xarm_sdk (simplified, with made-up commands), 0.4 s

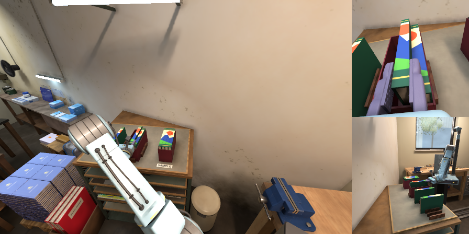R 586 -243 161, 49 -87 -7, -87 -49 1, 19. Camera -6 112 736, 51 -68 -52, -80 -59 0
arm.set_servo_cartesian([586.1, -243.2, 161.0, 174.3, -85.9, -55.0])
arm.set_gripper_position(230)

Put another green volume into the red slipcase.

arm.set_servo_cartesian([585.1, -243.8, 161.3, 166.7, -85.7, -47.6])
arm.set_gripper_position(350)
